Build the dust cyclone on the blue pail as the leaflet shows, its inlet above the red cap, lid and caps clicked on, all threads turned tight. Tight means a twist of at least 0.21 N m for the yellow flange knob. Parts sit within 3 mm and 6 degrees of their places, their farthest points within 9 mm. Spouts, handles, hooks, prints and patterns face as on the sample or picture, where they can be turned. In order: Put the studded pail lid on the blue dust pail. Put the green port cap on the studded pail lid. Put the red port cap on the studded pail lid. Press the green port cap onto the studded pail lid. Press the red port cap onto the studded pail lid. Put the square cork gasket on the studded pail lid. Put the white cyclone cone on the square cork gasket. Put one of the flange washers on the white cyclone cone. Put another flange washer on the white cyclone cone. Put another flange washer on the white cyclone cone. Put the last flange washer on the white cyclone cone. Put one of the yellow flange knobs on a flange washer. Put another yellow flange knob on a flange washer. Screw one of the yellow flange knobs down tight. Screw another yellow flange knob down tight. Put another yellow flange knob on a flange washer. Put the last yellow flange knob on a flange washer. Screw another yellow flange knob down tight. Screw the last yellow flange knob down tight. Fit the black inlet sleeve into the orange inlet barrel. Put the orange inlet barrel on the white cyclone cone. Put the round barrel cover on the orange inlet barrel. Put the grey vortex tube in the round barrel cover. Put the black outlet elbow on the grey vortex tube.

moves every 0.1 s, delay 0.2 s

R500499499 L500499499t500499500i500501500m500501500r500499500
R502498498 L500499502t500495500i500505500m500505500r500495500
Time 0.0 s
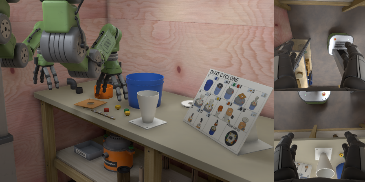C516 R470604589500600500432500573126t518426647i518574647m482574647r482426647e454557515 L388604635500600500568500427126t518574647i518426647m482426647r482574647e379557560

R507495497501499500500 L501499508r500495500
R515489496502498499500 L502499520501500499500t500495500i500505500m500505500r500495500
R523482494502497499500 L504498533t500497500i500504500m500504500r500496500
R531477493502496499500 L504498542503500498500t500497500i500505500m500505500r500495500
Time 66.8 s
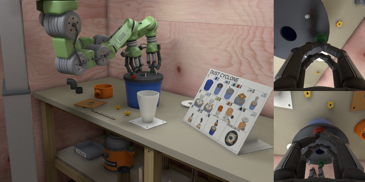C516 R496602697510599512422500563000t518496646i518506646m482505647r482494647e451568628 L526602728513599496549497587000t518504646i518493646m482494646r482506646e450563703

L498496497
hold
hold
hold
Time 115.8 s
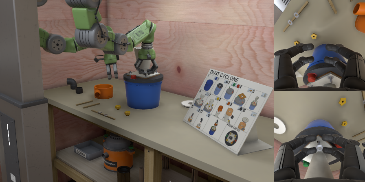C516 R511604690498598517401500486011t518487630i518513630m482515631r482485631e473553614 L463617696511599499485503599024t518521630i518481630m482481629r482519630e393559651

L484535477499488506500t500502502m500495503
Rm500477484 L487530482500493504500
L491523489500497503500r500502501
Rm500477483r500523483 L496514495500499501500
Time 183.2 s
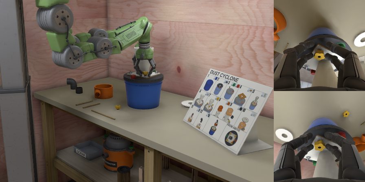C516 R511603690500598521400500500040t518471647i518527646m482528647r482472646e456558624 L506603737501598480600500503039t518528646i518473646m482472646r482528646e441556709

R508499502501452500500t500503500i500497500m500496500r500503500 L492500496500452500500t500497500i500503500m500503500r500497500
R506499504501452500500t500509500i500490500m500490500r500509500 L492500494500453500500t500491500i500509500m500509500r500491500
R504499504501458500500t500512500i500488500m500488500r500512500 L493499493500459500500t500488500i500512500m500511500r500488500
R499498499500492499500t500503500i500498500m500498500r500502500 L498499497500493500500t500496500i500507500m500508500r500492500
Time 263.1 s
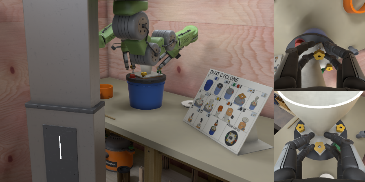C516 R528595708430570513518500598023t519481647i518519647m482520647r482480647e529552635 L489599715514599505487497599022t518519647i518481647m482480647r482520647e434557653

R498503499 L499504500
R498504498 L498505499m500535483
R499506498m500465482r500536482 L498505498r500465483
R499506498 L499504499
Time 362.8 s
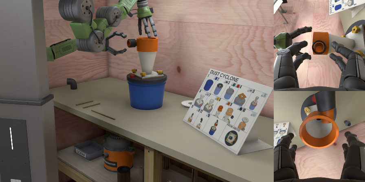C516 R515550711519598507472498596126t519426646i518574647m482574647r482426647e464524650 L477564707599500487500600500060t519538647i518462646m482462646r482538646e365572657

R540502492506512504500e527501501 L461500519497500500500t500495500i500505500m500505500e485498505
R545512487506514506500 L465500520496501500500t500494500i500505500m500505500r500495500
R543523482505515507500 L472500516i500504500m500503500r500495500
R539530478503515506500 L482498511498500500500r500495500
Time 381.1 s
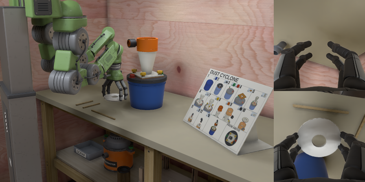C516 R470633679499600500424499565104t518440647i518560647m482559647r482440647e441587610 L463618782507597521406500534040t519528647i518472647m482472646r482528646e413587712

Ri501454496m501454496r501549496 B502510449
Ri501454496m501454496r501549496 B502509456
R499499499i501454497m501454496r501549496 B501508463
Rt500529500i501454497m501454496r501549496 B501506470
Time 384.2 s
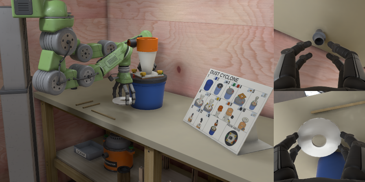C516 R481633664499600500443499582104t519440647i518560647m482559647r482440647e435587604 L517624787506597522405499531040t519528647i518472647m482472646r482528646e454574725

Ri502454497m502454497r502549496
Ri502454497m502454497r502549496 L499503498
Ri502454496m502454496r502549495 L499509499500499500500
Ri502454496m502455496r502549496 L499517499
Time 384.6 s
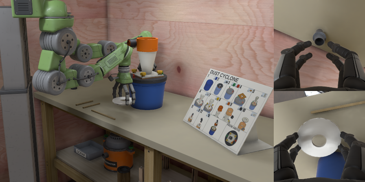C516 R481633664499600500443499582104t519440647i518560647m482559647r482440647e435587604 L518625787507597522405500531040t519528647i518472647m482472646r482528646e454574725

Ri502454496m502455496r502549496 L499523499t500498500i500501500m500501500r500499500
Ri502454496m502455496r502549495 L498522499500500499500i500503500m500502500r500498500
Ri502454496m502455496r502549495 L499515499t500493498i500509498m500509498r500491498
Ri502454496m502455496r502549495 L499508499t500497500i500503500m500503500r500497500
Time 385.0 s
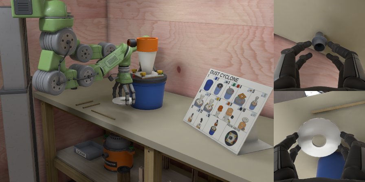C516 R481633664499600500443499582104t519440647i518560647m482559647r482440647e435587604 L518634787506597521405500530039t519527647i518472647m482473646r482528646e454577725

Ri502454496m502455496r502549495 L499503498t500495500i500504500m500504500r500496500
Ri502454496m502455496r502549495 Lt500497501i500503501m500503501r500497501
Ri502454496m502455496r502549495 Lt500496501
Ri502454496m502455496r502549495 Lt500495500i500504500m500504500r500496500
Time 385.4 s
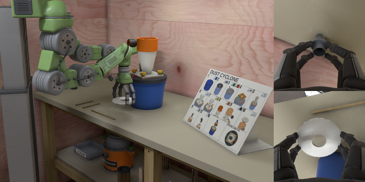C516 R481633664499600500443499582104t519440647i518560647m482559647r482440647e435587604 L518637787507597522405500530028t519522646i518478646m482478646r482523646e453579724

Ri502454496m502455496r502549495 Lt500495500i500505500m500505500r500496500
Ri502454496m502455496r502549495 Lt500494499i500505500m500505500r500496500
Ri502454496m502455496r502549495 Lt500499500i500505500m500499500r500496500
Ri502454496m502455496r502549495 Li500499500m500499500r500495500
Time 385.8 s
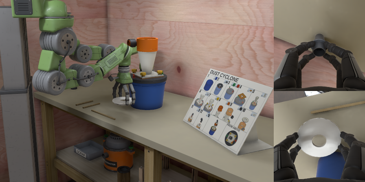C516 R481633664499600500443499582104t519440647i518560647m482559647r482440647e435587604 L518637787507597522405500530019t519517647i518482647m482482647r482518646e453579724

Ri502454496m502455496r502549495 L499497499t500490496i500513495m500514495r500488495
Ri502454496m502455496r502549495 L499493499t500480491i500527487m500529487r500476488
Ri502454496m502455496r502549495 L499485499t500477488i500533482m500534482r500471484
Ri502454496m502455496r502549495 L499479498t499482492i500527487m500527487r500477489
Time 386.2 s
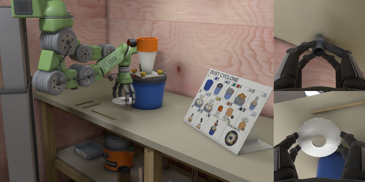C516 R481633664499600500443499582104t519440647i518560647m482559647r482440647e435587604 L518637787507597521405500530015t519514646i518484646m482483646r482515646e453579724

Ri502454496m502455496r502549495 L499471491500502500500m500525488
Ri502454496m502455496r502549495 L499465481499505499500
Ri502454496m502455496r502549495 L500464470498508498500t499481491i500529485m500528486r500475488
Ri502454496m502455496r502549495 L500469460497511497500t499478489i500532482m500531483r500472485
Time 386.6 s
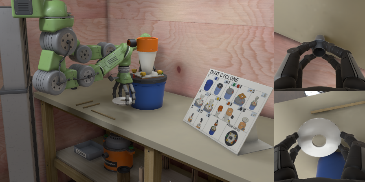C516 R481633664499600500443499582104t519440647i518560647m482559647r482440647e435587604 L518625784509597521406501534012t519513646i518485646m482485646r482514645e452576723

Ri502454496m502455496r502549495 L500473458497512497500t499476487i500535479m500534480r500468482e492505483
Ri502454496m502455496r502549495 L501477461498511497500i500536478
Ri503454496m503455496r502549495 L501484471498508498500t498476487
Ri503454496m503455496r503549495 L500490480498505499500
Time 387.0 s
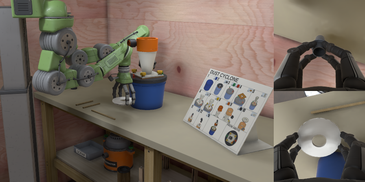C516 R481633664499600500443499582104t519440647i518560647m482559647r482440647e435587604 L518613767517597516413507548011t520513646i518486646m482487645r482513645e449578715

Ri503454496m503455496r503549495 L500494489499503499500i500535479m500533481r500469483
Ri503454496m503455496r503549495 Lt498483492i500527486m500524488r500477489
Ri503454496m503455496r503549495 Li501526487r501478490
Ri503454496m503455496r503549495
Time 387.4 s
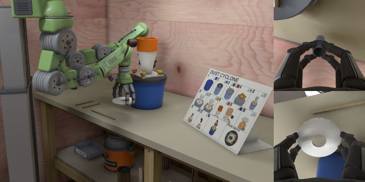C516 R481633664499600500443499582104t519440647i518560647m482559647r482440647e435587604 L519611762519597514415509553011t520513646i518486646m482486645r482513645e448578713

Ri503454496m503455496r503549495 Lr501478490
R499497499i503454496m503455496r503549495 L499496499
R499493499i503454496m503455496r503549495e501493501 L499492499e501494501
R499487499t498528499i503454496m503455496r503549495e501487501 L499487499e501488501
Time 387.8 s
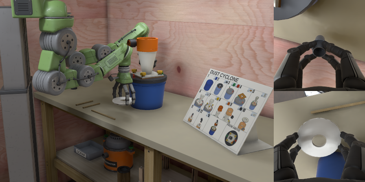C516 R481632664499600500443499582104t519440647i518560647m482559647r482440647e435587604 L519610762519597514415509553011t520513646i518486646m482486645r482514645e448578713

R499482499i503454496m503455496r503549495e501482501 L498481499e501482500
R499478498t498528500i503454496m503454496r503549495e501480501 L498477498e501479501
R499473498i503454496m503454496r503549495e502478502 L499472498i501526487m501524489r501478490e502475501
R499474499i503454496m503454496r503549495e502478502 L499474499e502475501
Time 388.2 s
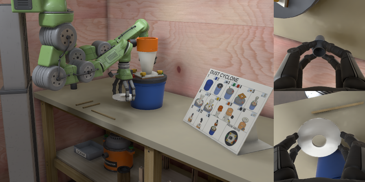C516 R481626664499600500443499582104t518440647i518560647m482559647r482440647e435582604 L519604762519597514415509553011t520513646i518486646m482486645r482514645e448573713

R500476499i503454496m503455496r503549495e501478502 L499476499i501526486m501524489r501478490e502477501
R499477499i503454496m503455496r503549495e501479501 L499477499e501478501
R499479499i503454496m503455496r503549495e501479501 L499479499e501479500
R499478499i503454496m503454496r503549495e501479501 L499477498e501478500
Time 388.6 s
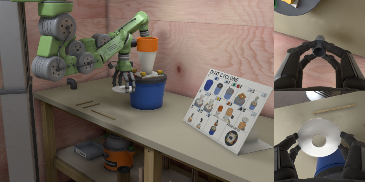C516 R481614664499600500443499582104t518440647i518560647m482559647r482440647e435570605 L519592762519597514415509553011t520513646i518486646m482486646r482514645e448561713

R499479498i503454496m503454496r503549495e501479501 L499478498i501526486m501524488r501478490e501479500
R499479498i503454496m503455496r503549495e501479501 L499478499i501526486m501524488r501478490e502479501
R499479499i503454496m503455496r503549495e501479501 L499479499i501526486m501524488r501478490e501480501
R499479499i503454496m503455496r503549495e501479501 L499478499i501526486m501524488r501478490e501479501
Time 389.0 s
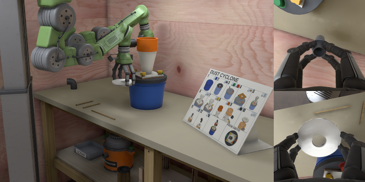C516 R481605664499600500443499582104t518440647i518560647m482559647r482440647e435561605 L519583762519597514415509553011t520513646i518486646m482486646r482514645e448551713

R499478499t499528500i502454496m503455496r502549495e501479501 L499477498i501526486m501524488r501478490e501478500
R499478499i502454496m502455496r502549495e501479501 L499477498i501526486m501524489r501478490e501478500
R499478499i502454496m502455496r502549495e501479501 L499478498i501527486m501524489r501478490e501479500
R499479498i502454496m502455496r502549495e501479501 L499479499t498483492i501527486m502524489r502478490e501480501
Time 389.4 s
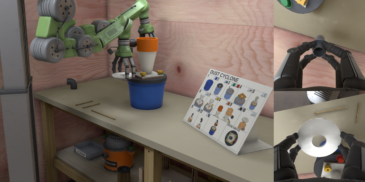C516 R481597664499600500443499582104t518440647i518560647m482559647r482440647e435554605 L519575762519597514415509553011t520513646i518486646m482486646r482514645e448544713

R499479498i502454496m502455496r502549495e501479501 L499479499i502527486m502524488r502478490e501480501
R499481499i502454496m502455496r502549495e501479501 L499480499i502527486m502524488r502478490e501480500
R499486499i502454496m502455496r502549495e500481500 L498485498i502527486m502524488r502478490e500483500
R499492498i502454496m502455496r502549495e501489500 L498491498i502527486m502524489r502478490
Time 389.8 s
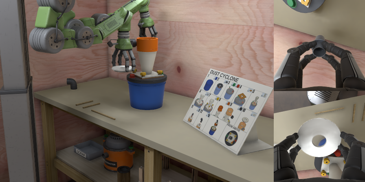C516 R481588664499600500443499582104t518440647i518560647m482559647r482440647e435545605 L519566762519597514415509553012t519513646i518486646m482486646r482514645e448535713

Ri502454496m502455496r502549495 Li502527486m502524489r502478490
Ri502454496m502455496r502549495 Li502527486m502524489r502478490
Ri502454496m502455496r502549495 Li502527486m502524488r502478490
Ri502454496m502455496r502549495 Li502527486m502524488r502478490
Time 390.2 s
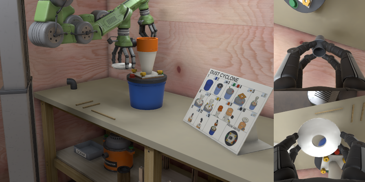C516 R481586664499600500443499582104t518440647i518560647m482559647r482440647e435540604 L518563762519597514415509553012t519513646i518486646m482486646r482514645e447531713

Ri502454496m502455496r502549495 Li502527486m502524488r502478490
Ri502454496m502455496r502549495 Li502527486m502524489r502478490 B500500503
Ri502454496m502455496r502549495 Li502527486m502524489r502478490 B500500513
Ri502454496m502455496r502549495 Li502527486m502524489r502478490 B500500530
Ri502454496m502455496r502549495 Li502527485m502524488r502478490 B499500546
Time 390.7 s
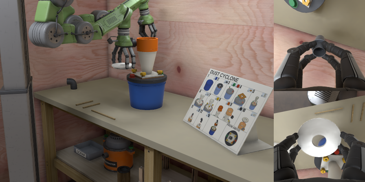C516 R481585664499600500442499582104t518440647i518560647m482559647r482440647e435540604 L518563763519597514415509552012t519513646i518486646m482486646r482514645e447531713

Ri502454496m502455496r502549495 Li502527485m502524488r502478490 B499500557
Ri502454496m502455496r502549495 Li502527485m502524488r502478490 B499500564
Ri502454496m502455496r502549495 Li502527485m502524488r502478490 B499500565
Ri502454496m502455496r502550495 Li502527486m502524489r502478490 B499500561
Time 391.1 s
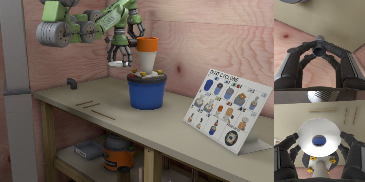C516 R473585680499600500429499571104t518440647i518560647m482559647r482440647e438540613 L492563783516597517407509537012t519513646i518486646m482486646r482514645e431531722

Ri502454496m502455496r502550495 Li502527486m502524489r502478490 B499500552
Ri502454496m502455496r502549495 L501498497i502527485m502524488r502478490 B499500538
Ri502454496m502455496r502549495 Li502527485m502524488r502478490 B500500520
Ri502454496m502455496r502549495 Li502527485m502524488r502478490
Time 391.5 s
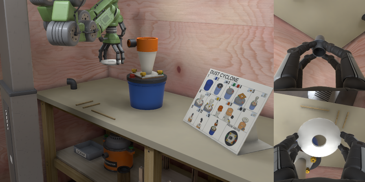C516 R463585692499600500420499559104t518440647i518560647m482559647r482440647e439540620 L467563797514597519403509523011t519513646i518486646m482486646r482514645e417531727

Ri502454496m502455496r502550495 Li502527485m502524488r502478490
Ri502454496m502455496r502550495 Li502527485m502524488r502478490
Ri502454496m502455496r502550495 Li502527485m502524488r502478490
Ri502454496m502455496r502550495 Li502527485m502524488r502478490
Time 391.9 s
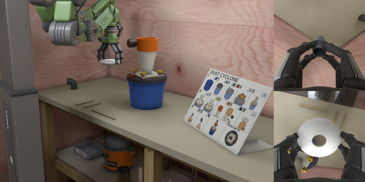C516 R462585693499600500418499558104t518440647i518560647m482559647r482440647e439540621 L464563798513597519403509521012t519513646i518486646m482486646r482514645e414531728

Ri502454496m502455496r502550495 Li502527485m502524488r502479490
Ri502454496m502455496r502550495 Li502527485m502524488r503479490
Ri502454496m502455496r502550495 Li502527485m503524488r503479490
Ri502455496m502455496r502550495 Li502527485m503524488r503478490
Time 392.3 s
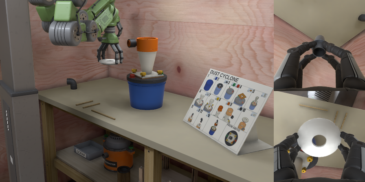C516 R462585693499600500418499558104t518440647i518560647m482559647r482440647e439540621 L464563798513597519403509521012t519513646i518486646m482486646r482514645e414531728

Ri502455496m502455496r502550495 Li503527485m503524488r503479490
R498497500t500528500i502455496m502455496r502550495 Li503527485m503524489r503479490
R496494504500501499500i502455496m502455496r502550495 Li503527485m503524489r503479490
R494488512500502499500i502455496m502455496r502550495e501495514 Li503527485m503524488r503479490
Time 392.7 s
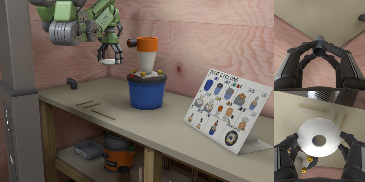C516 R462585693499600500418499558104t518440647i518560647m482559647r482440647e439540621 L464563798513597519403509521012t519513646i518486646m482486646r482514645e414531728

R491480522499502499500i502455496m502455496r502550495e502493524 Li503527485m503524488r503479490
R492473530499503498500i502454496m502455496r502550495e503486533 Li503527485m503524489r503479490
R495469535500503498500i502455496m502455496r502550495e504479539 Li503527485m503524489r503479490
R500466536500503498500i502455496m502455496r502550495 Li503527485m503524489r503479490
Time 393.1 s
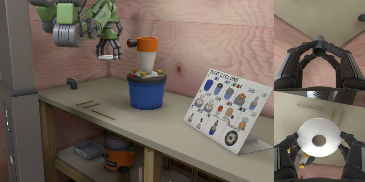C516 R459578703501600498421502561104t519440647i518560647m482559647r482440647e440536631 L464563798513597519403509521012t519513646i518486646m482486646r482514645e414531728

R505465535500503499500i502455496m502455496r502550495 Li503527485m503524489r503479490
R512464532500503499500i502455496m502455496r502550495 Li503527485m503524489r503479491
R520464528501503499500i502455496m502455496r502550495 Li503527485m503524489r503479491
R529466522501503500500i502455496m502455496r502550495 Li503527485m503524489r503479491
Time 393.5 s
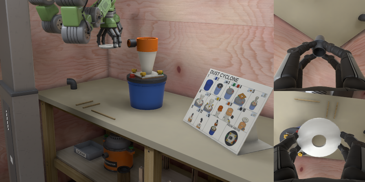C516 R460565717502600497423504564104t519440647i518560647m482559647r482440647e441526644 L464563799513597519403509521012t519513646i518486646m482486646r482514645e414531728

R537468515501503500500i502455496m502455496r502550495e522474524 Li503527485m503524489r503478490
R543472507501503500500i502455496m502455496r502550495 Li503527485m503524489r503478490
R546477498502503501500i502455496m502455496r502549495 Li503527485m503524489r503478490
R547481490502503501500i502455496m502455496r502549495 Li503527485m503524489r503478490
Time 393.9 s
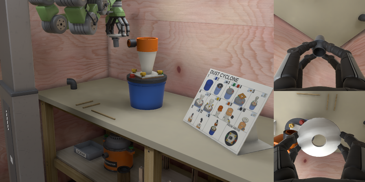C516 R474551726502600496426504567104t519440647i518560647m482559647r482440647e449512656 L464563798513597519403509521012t519513646i518486646m482486646r482514645e414531728

R547485484502503500500i502455496m502455496r502549495 Li503527485m503524489r503478490
R546490479501503500500i502455496m502455496r502549495 Li503527485m503524489r503478490
R544496476501504501500i502455496m502455496r502549495 Lt497483492i503527485m503524489r503478490
R541502475501504501500i502455496m502455496r502549495 Li503527485m503524489r503478490
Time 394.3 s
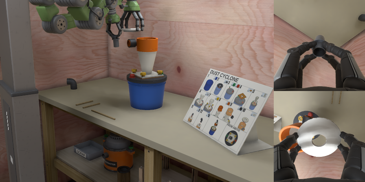C516 R497544721500600498430502571104t519440647i518560647m482559647r482440647e462504656 L464563798513597519403509521012t519513646i518486646m482486646r482514645e414531727

R535507475501503500500i502455496m502455496r502549495e520513490 Li503527485m503524489r503478490e501498502
R524511480501502500500i502455496m502455496r502549495 Li503527485m503524488r503479490
R513512487i502455496m502455496r502549495 Li503527485m503524488r503479490
R505508494i502455496m502455496r502549495 Li503527485m503524488r503479490
